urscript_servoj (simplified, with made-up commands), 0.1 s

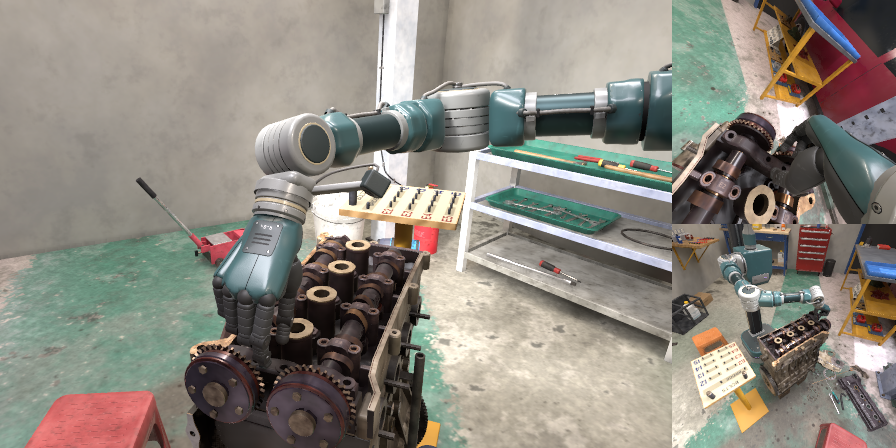R joints 83 9 -86 74 100 -58 -31, 540 185 786, 0 0 -100, 0 100 0, 16, tips 15 25 124, 15 68 125, 6 44 74, -10 41 66, -22 39 60. Torso joints 522. Base. Camera 340 568 1102, 30 -88 -37, -95 -32 1
servoj([1.4483, 0.1586, -1.5047, 1.2887, 1.7492, -1.0075, -0.5330])
rq_move(212)
set_thumb([0.015, 0.025, 0.124])
set_index([0.015, 0.068, 0.125])
set_middle([0.006, 0.044, 0.074])
set_ring([-0.010, 0.041, 0.066])
set_little([-0.022, 0.039, 0.060])
set_torso([0.522])
set_base([0.000, 0.000, 0.0000])

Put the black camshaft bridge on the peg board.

servoj([1.4453, 0.1612, -1.5065, 1.2927, 1.7461, -1.0042, -0.5320])
set_thumb([0.016, 0.025, 0.124])
set_little([-0.021, 0.039, 0.060])
set_base([0.000, 0.000, 0.0001])
